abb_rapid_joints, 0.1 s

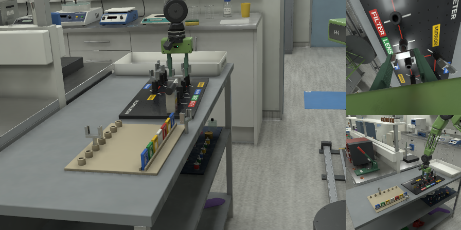R joints 13 50 114 0 16 -79, 769 -166 103, 0 0 -100, 91 -41 0, 47. Torso joints 849. Base. Camera 1199 1561 546, -21 -92 -32, -97 24 -6
MoveAbsJ [13.1,50.2,114.2,-0.3,15.5,-78.8], vmax, fine, tool0;
g_MoveTo 47.2;
Set_torso [849.4];
Set_base [0.0,0.0,0.0];

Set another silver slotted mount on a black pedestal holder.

MoveAbsJ [13.1,51.1,114.2,-0.3,14.6,-78.8], vmax, fine, tool0;
g_MoveTo 39.3;
Set_base [0.1,0.2,0.0];
